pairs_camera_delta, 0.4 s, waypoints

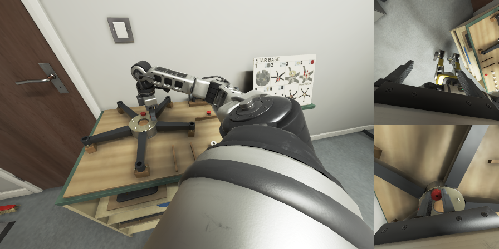R -164 -40 595, 0 74 67, 43 60 -67, 23. L -338 81 -142, 0 74 67, 50 -58 64, 110. Base. Head -60 42. Camera 451, 0 -74 -67

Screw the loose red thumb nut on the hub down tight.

R: position x=+1 y=+0 z=+0 rotation rx=+0.0 ry=+0.8 rz=+0.7 grip=+13 | L: position x=+0 y=+0 z=+0 | head pan=+0.1 tilt=+0.0
